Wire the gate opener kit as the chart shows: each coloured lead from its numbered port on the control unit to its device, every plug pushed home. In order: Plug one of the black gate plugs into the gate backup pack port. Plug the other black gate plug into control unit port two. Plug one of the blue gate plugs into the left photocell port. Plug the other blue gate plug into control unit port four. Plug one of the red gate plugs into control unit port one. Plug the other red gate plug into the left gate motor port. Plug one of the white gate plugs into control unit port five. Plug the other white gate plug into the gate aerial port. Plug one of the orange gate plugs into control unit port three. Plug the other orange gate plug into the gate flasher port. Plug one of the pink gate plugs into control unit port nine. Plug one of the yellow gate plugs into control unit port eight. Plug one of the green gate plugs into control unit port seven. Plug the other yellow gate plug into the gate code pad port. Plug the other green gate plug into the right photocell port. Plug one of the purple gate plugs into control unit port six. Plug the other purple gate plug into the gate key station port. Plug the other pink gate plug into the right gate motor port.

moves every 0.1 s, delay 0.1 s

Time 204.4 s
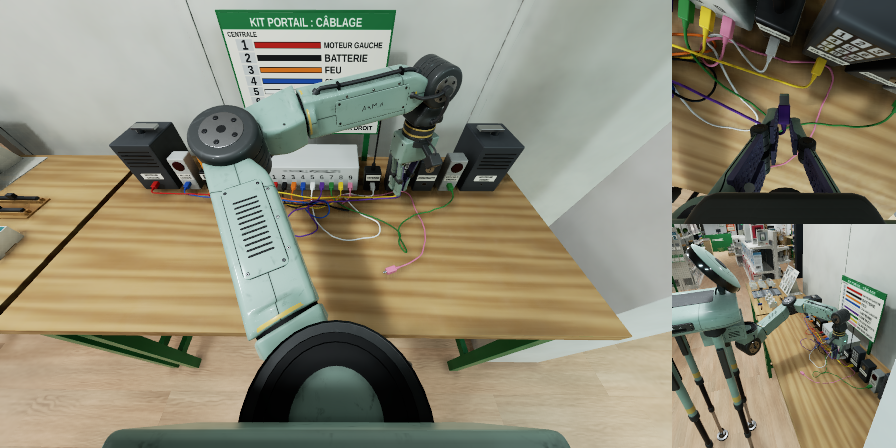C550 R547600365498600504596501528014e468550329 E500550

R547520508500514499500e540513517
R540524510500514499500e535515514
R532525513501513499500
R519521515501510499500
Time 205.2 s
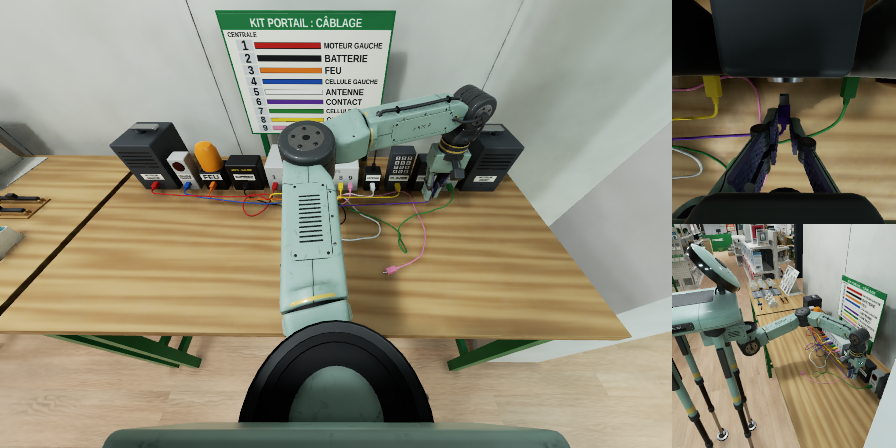C550 R570616375500600504600500499014e487560336 E500550

R501500501500500500500
hold
hold
hold
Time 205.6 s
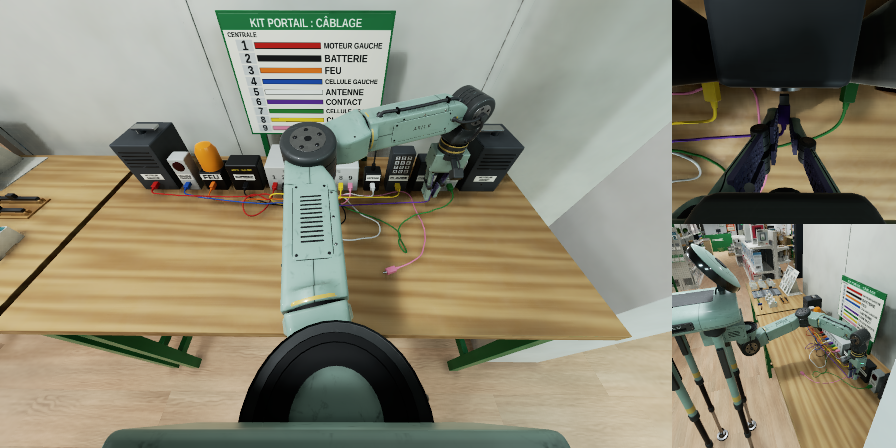C550 R570616375500600504600500499014e487560336 E500550

R500500504
R500501508
R500501509
R500500508
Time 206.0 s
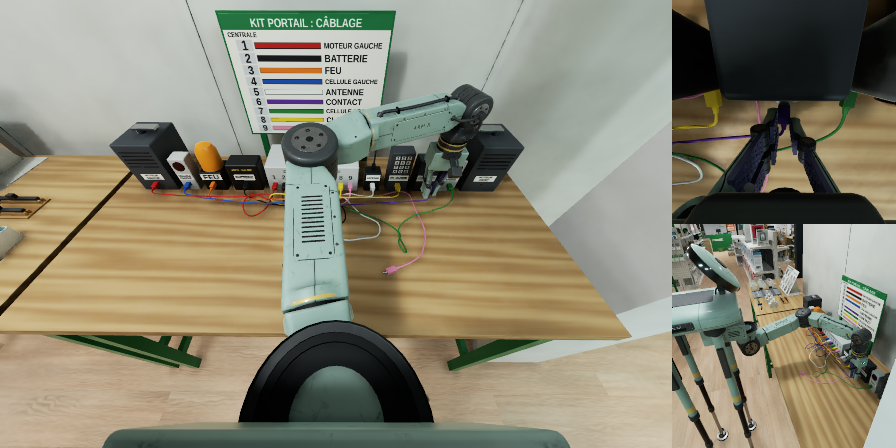C550 R570616378500600504600500499014e488561336 E500550

R500500507
R500500507
R500500507
R501500508
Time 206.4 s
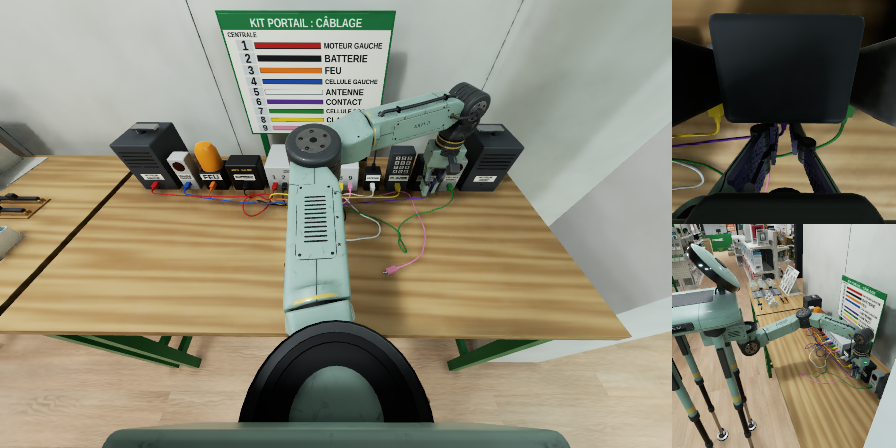C550 R570616381500600503600500499014e490562337 E500550

R501500509
R500500509
R500501510
R500501510
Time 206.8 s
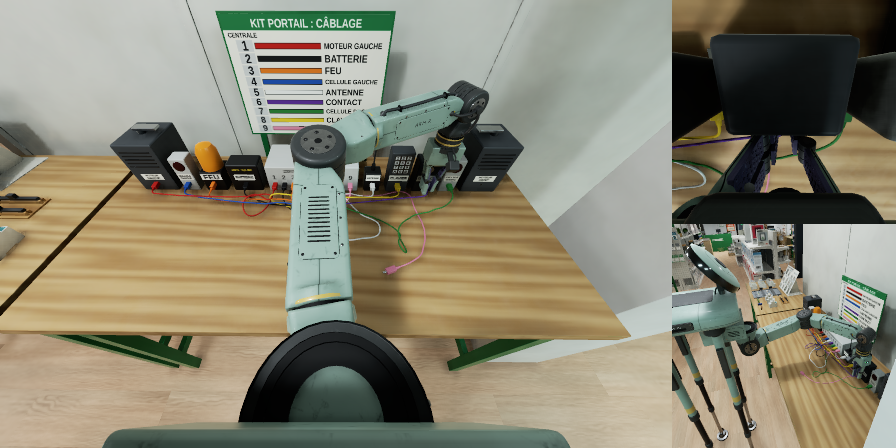C550 R570616383500600502600500499014e492562337 E500550

hold
R500501505e499496499
R500501503
R500501502
